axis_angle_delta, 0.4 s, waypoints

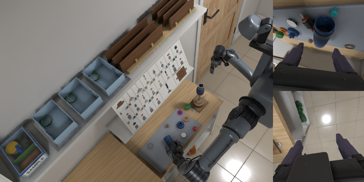R 451 -268 123, 0 0 -100, 0 -100 0, 94. L 329 445 102, 63 -39 -67, 38 91 -16, 79. Base. Camera -17 803 1694, 45 -28 -85, -72 -67 -16

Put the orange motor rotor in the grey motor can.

right position: 0.0 0.0 0.0
left position: -0.1 0.8 -0.4; rotation: -0.41 0.73 0.55 3.6
